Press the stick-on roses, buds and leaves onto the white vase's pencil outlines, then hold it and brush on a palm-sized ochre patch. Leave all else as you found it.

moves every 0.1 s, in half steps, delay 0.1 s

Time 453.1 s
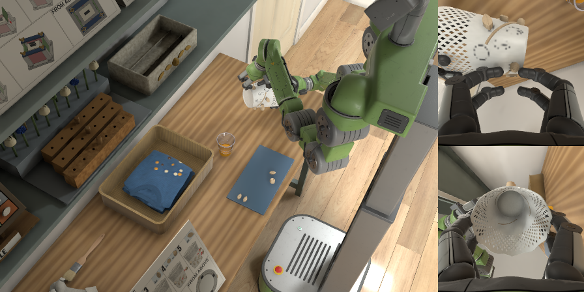C552 R571864606411486457492598484112t518435647i518564647m482564647r482438647e637817581 L547846601485594531410500457022t518519631i518481631m482481631r482519631e580805510

Ri502458501m502456501r502536501
Ri502458501m502457501r502536501
Ri502458501m502457501r502536501
Ri502458501m502457501r502536501 Lt500499500
Ri502458501m502457501r502536501
Ri502458501m502456501r502536501
Ri502458501m502456501r502536501
Ri502458501m502457501r502536501
Ri502458501m502457501r502536501 L499500496
Ri502458501m502457501r502536501 L495500494
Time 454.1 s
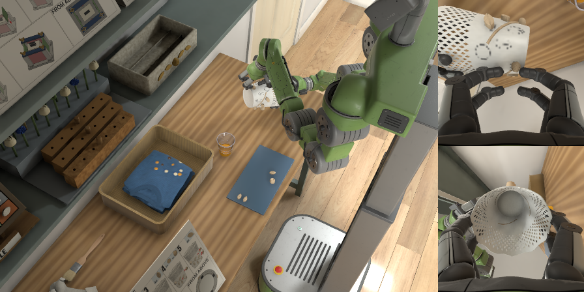C552 R571864607411486457492598484112t518435647i518564647m482564647r482438647e637817581 L547846601485594531410500457023t518519631i518481631m482481631r482519631e580805510

Ri502458501m502456501r502536501 L495496494
Ri502458501m502456501r502536501 L498486494
Ri502458501m502457501r502536501 L501474486499498498500
Ri502458501m502457501r502536501 L507464471499492496500
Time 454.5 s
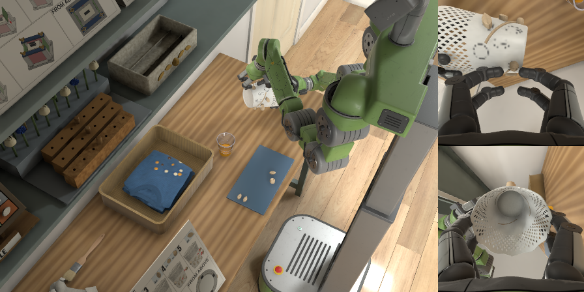C552 R571864606411486457492598484112t518435647i518564647m482564647r482438647e637817581 L546845601485594531410500457022t518519631i518481631m482481631r482519631e580804510

Ri502458501m502457501r502536501 L513470442498478494500
Ri502458501m502456501r502536501 L521490404497464490500
R502496496493498498500i502458501m502456501r502536501 L525518381494452487500
R502496496482496491500i502458501m502457501r502536501e500506497 L523544378491446489500
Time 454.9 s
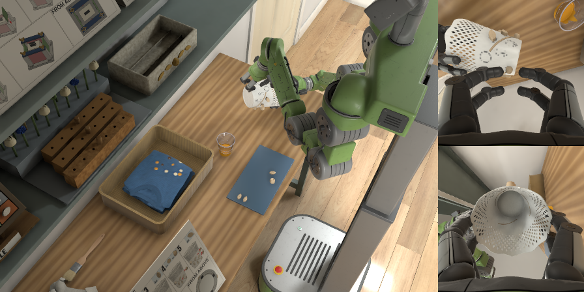C552 R571864607411486457492598484112t518435647i518564647m482564647r482438647e637817581 L549840590485595528417503445022t518519631i518481631m482481631r482519631e582804502

R500498497473496486500i502458501m502457501r502536501e502510490 L522566387489444493500
R500500497465496483500i502458501m502457501r502536501 L521582395489444496500
R500498500462494483500i502458501m502456501r502536501 L521588401492446499500
R502498499464494486500i502458501m502457501r502536501 L519590402493452504500
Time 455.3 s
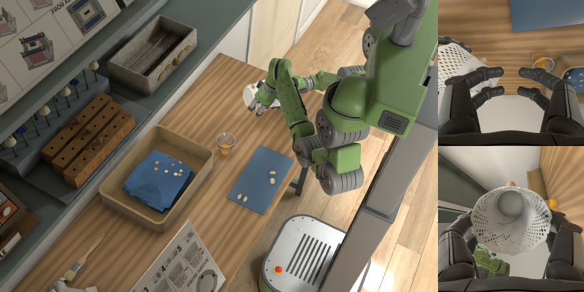C552 R571864606411486457503593464112t518435647i518564647m482564647r482438647e637817580 L553854565481597515448503415022t518519631i518481631m482481631r482519631e589811482

R500496497475496489500i502458501m502457501r502536501 L519590402494458505500
Ri502458501m502457501r502536501 L521588401496462508500
Ri502458501m502457501r502536501 L523584397499466508500
R500498497500500500500i502458501m502457501r502536501 L523580394501470510500
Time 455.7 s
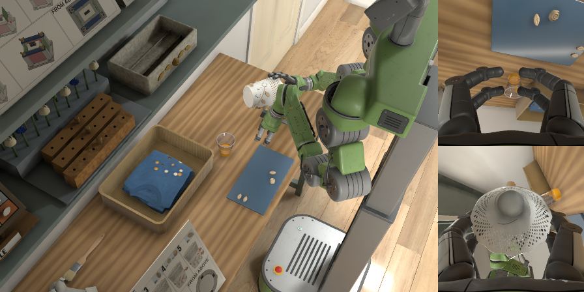C552 R571864606411486457510586451112t518435647i518564647m482564647r482438647e637816581 L557873545474596505475499403022t518519631i518481631m482481631r482519631e595816465

Ri502458501m502457501r502536501 L523578397502476509500
Ri502458501m502457501r502536501e507530468 L521578404505480509500
Ri502458501m502457501r502536501 L518568422504484507500
Ri502458501m502457501r502536501 L511552451501490504500
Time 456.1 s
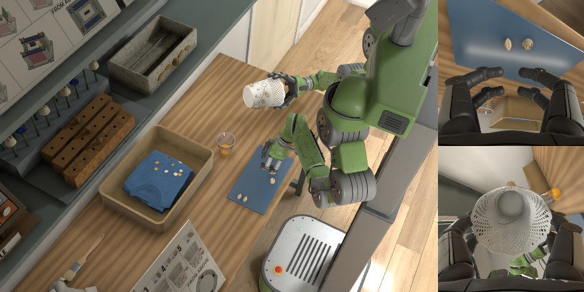C552 R571864606411486457511586451112t518435647i518564647m482564647r482438647e637816581 L561889525467594502492500400022t518519631i518481631m482481631r482519631e598817448

Ri502458501m502457501r502536501 L505532478
Ri502458501m502457501r502536501 L504516492
R502498499i502458501m502457501r502536501 L503504497
Ri502458501m502457501r502536501 L502500499
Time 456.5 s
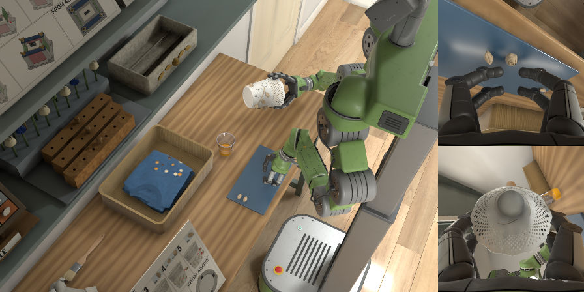C552 R571864606411486457511586451112t518435647i518564647m482564647r482438647e637816581 L562895520466594502494500400022t518519631i518481631m482481631r482519631e598817446

Ri502458501m502457501r502536501
Ri502458501m502457501r502536501
Ri502458501m502457501r502536501
Ri502458501m502457501r502536501 L502500499t500503500i500497500m500497500r500503500
Ri502458501m502457501r502536501 L502504499
Ri502458501m502457501r502536501 L500506497m500497500
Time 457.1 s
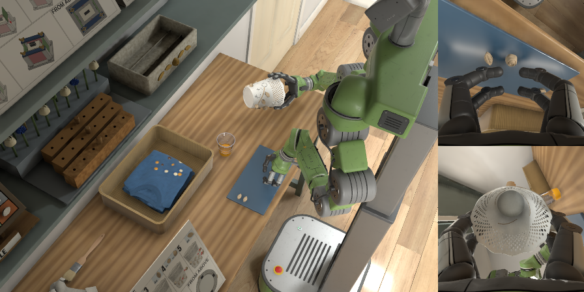C552 R571864606411486457511586451112t518435647i518564647m482564647r482438647e637816581 L562895520466594502494500400026t518521631i518479631m482480631r482521631e598817446

Ri502457501m502457501r502536501 L500508497
Ri502457501m502457501r502536501 L500512497
Ri502458501m502457501r502536501 L500518497
Ri502458501m502457501r502536501 L500520497
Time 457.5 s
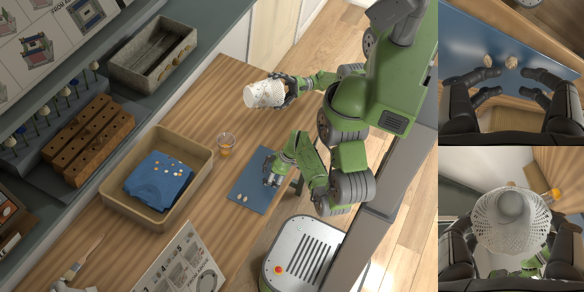C552 R571864606411486457511586451112t518435647i518564647m482564647r482438647e637816581 L562898520466594501494499400028t518522631i518478631m482478631r482522631e598818446

Ri502458501m502457501r502536501 L502514499
Ri502457501m502457501r502536501 L502506499
Ri502457501m502457501r502536501 L502502499
Ri502458501m502457501r502536501
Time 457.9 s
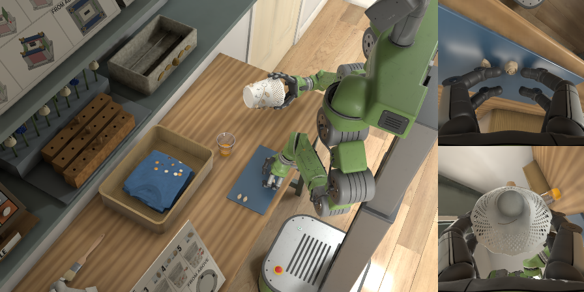C552 R571864606411486457511586451112t518435647i518564647m482564647r482438647e637816581 L562900520466594502494500400028t518522631i518478631m482478631r482522631e598818447

Ri502458501m502457501r502536501
Ri502458501m502457501r502536501
Ri502457501m502457501r502536501 L500500497t500494500i500505500m500505500r500495500
Ri502457501m502457501r502536501
Ri502458501m502457501r502536501 Li500505500m500505500r500495500
Ri502458501m502457501r502536501 Lt500497500i500505500m500505500r500495500
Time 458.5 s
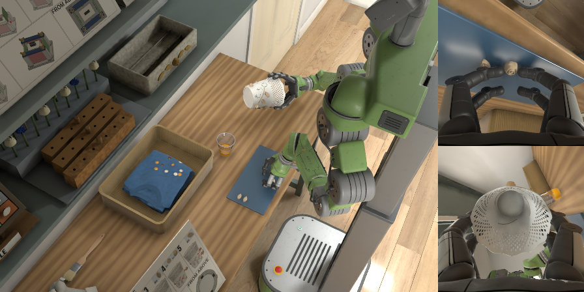C552 R571864606411486457511586451112t518435647i518564647m482564647r482438647e637816581 L562900520466594502494500400019t518516631i518482631m482482631r482518631e598819447

Ri502458501m502457501r502536501 Li500505500m500505500r500495500
Ri502457501m502457501r502536501 Lt500498500i500505500m500505500r500495500
Ri502457501m502457501r502536501 Lt500503500i500500499m500505500r500495500
Ri502457501m502457501r502536501 Lm500505500r500495500
